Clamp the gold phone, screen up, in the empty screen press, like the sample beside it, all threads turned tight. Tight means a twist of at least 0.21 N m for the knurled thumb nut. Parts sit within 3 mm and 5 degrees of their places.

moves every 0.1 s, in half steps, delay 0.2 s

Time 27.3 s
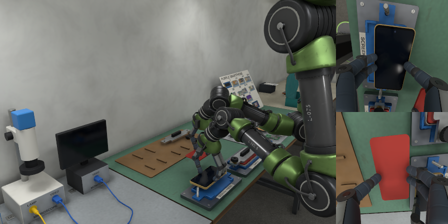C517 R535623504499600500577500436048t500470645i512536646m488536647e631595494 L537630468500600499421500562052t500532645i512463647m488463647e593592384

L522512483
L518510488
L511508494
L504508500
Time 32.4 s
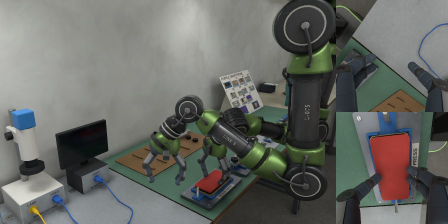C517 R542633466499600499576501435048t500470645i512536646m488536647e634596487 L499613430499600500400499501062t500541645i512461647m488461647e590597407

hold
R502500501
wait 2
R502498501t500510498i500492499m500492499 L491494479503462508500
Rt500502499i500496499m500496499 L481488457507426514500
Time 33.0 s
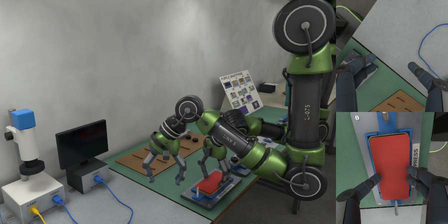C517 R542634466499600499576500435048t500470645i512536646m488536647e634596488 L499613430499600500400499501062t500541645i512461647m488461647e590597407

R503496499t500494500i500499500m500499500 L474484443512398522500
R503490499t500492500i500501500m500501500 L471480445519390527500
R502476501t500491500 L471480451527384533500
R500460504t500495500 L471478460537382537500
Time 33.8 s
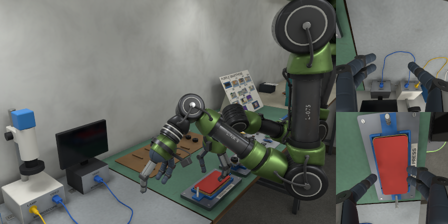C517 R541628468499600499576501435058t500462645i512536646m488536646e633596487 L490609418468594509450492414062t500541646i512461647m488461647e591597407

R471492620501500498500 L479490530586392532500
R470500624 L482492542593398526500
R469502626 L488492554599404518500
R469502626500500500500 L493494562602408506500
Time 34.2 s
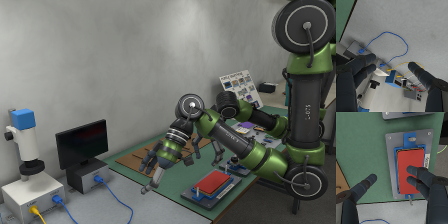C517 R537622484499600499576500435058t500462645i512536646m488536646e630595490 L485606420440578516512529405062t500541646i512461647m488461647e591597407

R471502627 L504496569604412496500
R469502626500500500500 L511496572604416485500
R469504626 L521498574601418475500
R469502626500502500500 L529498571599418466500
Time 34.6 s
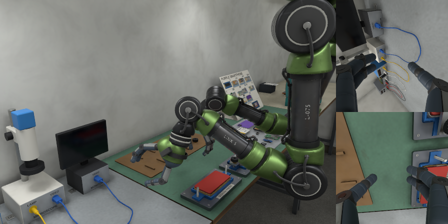C517 R531623506500600499576499435058t500462645i512536646m488536646e626594494 L483605430424562519550575457062t500541646i512461646m488461647e590597408

R471502627 L536500565595416455500
R469502626 L541500556590412447500
R469502626500500500500 L543500546582408439500
R469502626 L542502535573404435500
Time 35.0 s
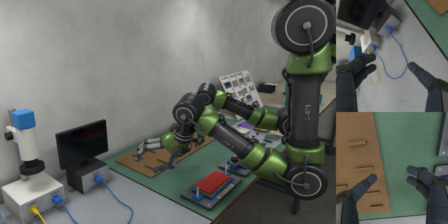C517 R526624525501600498576498435058t500462645i512536646m488536646e620592501 L486605441425563518566572522062t500541646i512461646m488461647e591597408

R468502628501500498500 L538506523563400433500
R469502626 L535508510554398434500
R469502626 L531512498544394436500
R471502627 L526514485534392439500
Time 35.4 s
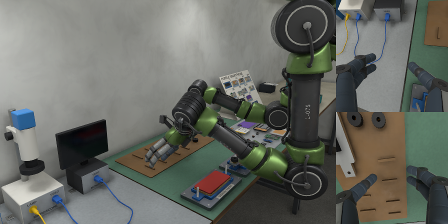C517 R520624549502600497576497435058t500462645i512536646m488536646e611587509 L494606449445582513547519586062t500541646i512461646m488461647e591597408

R470502622 L522516474526392444500
R474502615500502500500 L515514469518398451500
R478500593 L510510476511428468500
R484498569 L505504487506462485500
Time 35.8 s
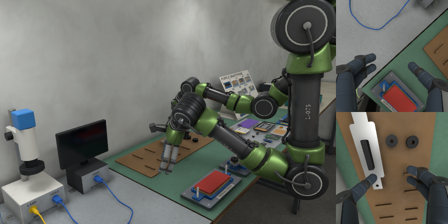C517 R514625571503600497576496435058t500462645i512536646m488536646e602580520 L499609447473596506487490599062t500541646i512461646m488461647e591597408

R493498538
hold
R501498503
hold
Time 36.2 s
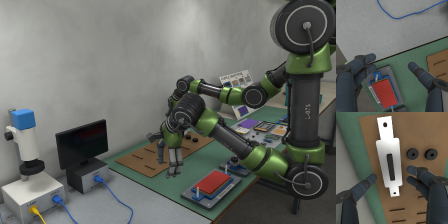C517 R510626585503600497575496434058t500462645i512536646m488536646e596572529 L500611444485599504455489589062t500541646i512461646m488461647e591597408

hold
hold
hold
hold
hold
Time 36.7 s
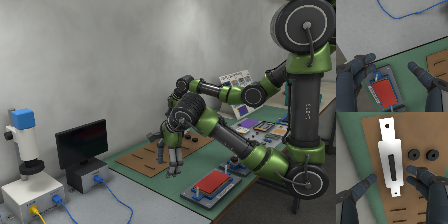C517 R510625585503600497575496434058t500462645i512536646m488536646e595572529 L500611444485599504455489589062t500541646i512461646m488461647e592597408

hold
R501506498t500508500i500492500m500492500
R502512496500498500500t500512500i500488500m500488500
R502518494t500512500i500488500m500488500
R502518494t500502500i500499500m500498500
R502520494t500506499i500496499m500496499
R502520496t500501500i500499500m500499500
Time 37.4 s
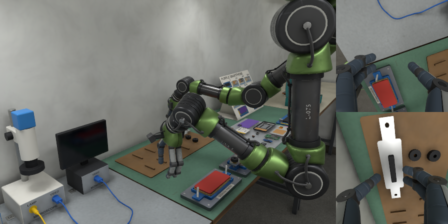C517 R510627585503600497576496435039t500471645i512527647m488527647e596572529 L500611444485599504455489589062t500541646i512461646m488461647e591597408

R503520497t500505499i500495499m500495499
R503520497t500502501i500498501m500498501
R503520497t500502500i500498500m500498500
R503520499t500507498i500495499m500495499
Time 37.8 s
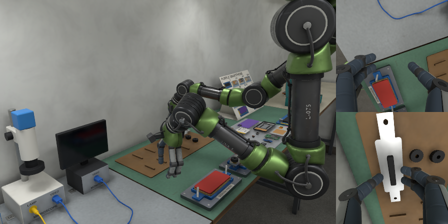C517 R510631584503600497576496435033t500475645i512524646m488524646e596572528 L500611444485599504455489589062t500541646i512461646m488461647e591597408

R501520498t500499500i500499500m500499500
R500518500t500498501m500501501
R503512499i500502501m500502501
hold
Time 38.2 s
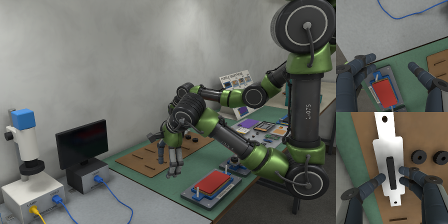C517 R510634584503600497576496435025t500479644i512521646m488521646e596572528 L500611444485599504455489589062t500541646i512461646m488461647e591597408

hold
R503500499
hold
hold
Rt500505500i500495500m500494500
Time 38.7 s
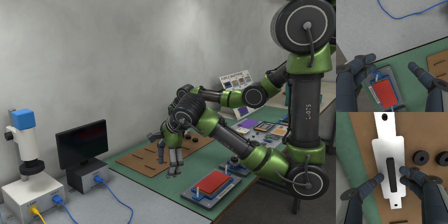C517 R510637584503600497576496435030t500476646i512522647m488522647e596572528 L500611444485599504455489589062t500541646i512461646m488461647e591596408

hold
Rt500505500i500495500
Rt500505500i500495500m500494500
Rt500505500i500495500m500494500
Rt500505500i500495500m500494500
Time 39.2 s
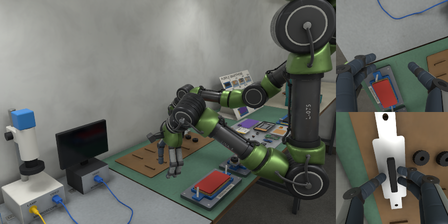C517 R510637584503600497576496435020t500480646i512518647m488517647e596572528 L500611444485599504455489589062t500541646i512461646m488461647e591597408

Rt500505500i500494500m500500499
Rt500505500i500494500
Rt500505498i500496498m500494498
Rt500513494i500489495m500485495
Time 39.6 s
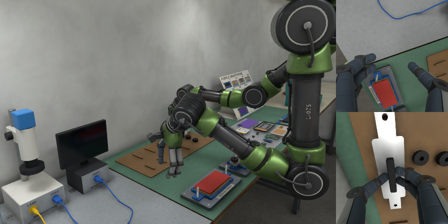C517 R510637584503600497576496435012t500485646i512513647m488514647e596572528 L500611444485599504455489589062t500541646i512461646m488461647e591597408

Rt500521488i500482491m500480492
Rt500523488i500481491m500480492
hold
R503496499
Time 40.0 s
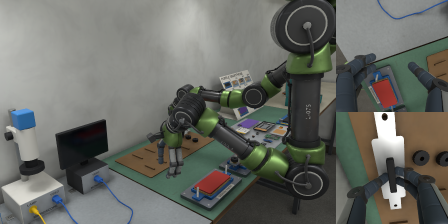C517 R510637584503600497576496435008t500487645i512512646m488512646e596572528 L500611444485599504455489589062t500541646i512461646m488461647e591597408

R503488499
R503476499
R503456493
R505436483
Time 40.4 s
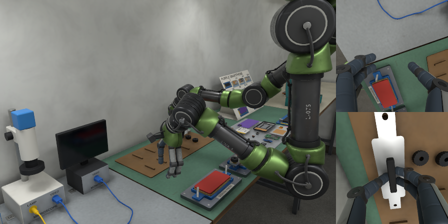C517 R511636584503600497576496435008t500487645i512512646m488512647e596572528 L500611444485599504455489589062t500541646i512461646m488461647e591597408

R512430455
R522442422
R530464391
R535482376
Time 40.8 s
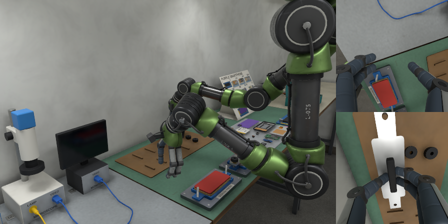C517 R511628581502600497576496435008t500487645i512512646m488512647e597574526 L500611444485599504455489589062t500541646i512461646m488461647e592596408

R537490370
R538494368
R536494368
R536496368
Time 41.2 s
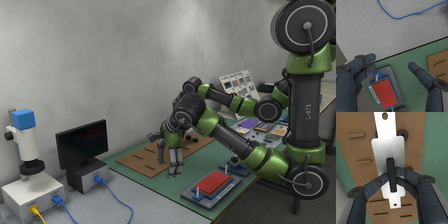C517 R517623559502600498576497435008t500487645i512512646m488512647e606583515 L500611444485599504455489589062t500541646i512461646m488461647e591597408

R536496368t500521489m500480491 L503500499
R538496368
R537494370
R537494370
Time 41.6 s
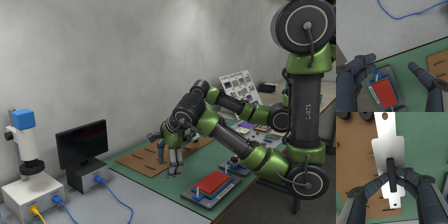C517 R523623536502600498576497435008t500487645i512512646m488512647e614590505 L500611444485599504455489589062t500541646i512461646m488461647e591597408

R537494370
R537494370
R538494368
R536496368
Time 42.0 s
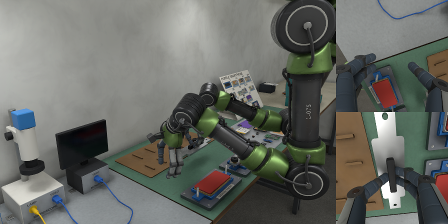C517 R529622513502600498576497435008t500487645i512512646m488512647e622593497 L500611444485599504455489589062t500541646i512461646m488461647e592596408

R535496369
R537494370
R536494372
R536494374
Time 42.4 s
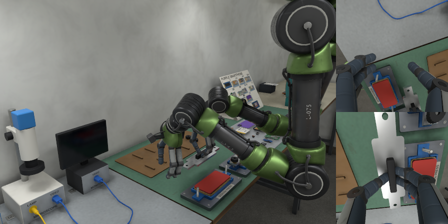C517 R535622491502600498576497435008t500487645i512512646m488512647e627595492 L500611444485599504455489589062t500541646i512461646m488461647e591597408

R530500391
R523508421
R516510452
R509506478 L502498501
